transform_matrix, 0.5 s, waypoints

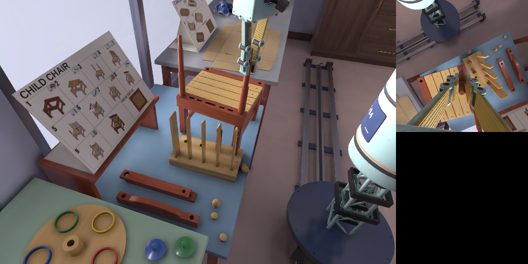R 564 35 415, 0 0 -100, 55 83 -1, 18. Base. Camera 479 778 819, 24 -68 -70, -94 -33 0
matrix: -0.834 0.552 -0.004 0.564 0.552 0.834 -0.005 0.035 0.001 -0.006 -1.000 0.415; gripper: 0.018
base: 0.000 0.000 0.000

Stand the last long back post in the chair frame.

matrix: -0.834 0.552 -0.003 0.564 0.552 0.834 -0.005 0.035 0.000 -0.006 -1.000 0.403; gripper: 0.009
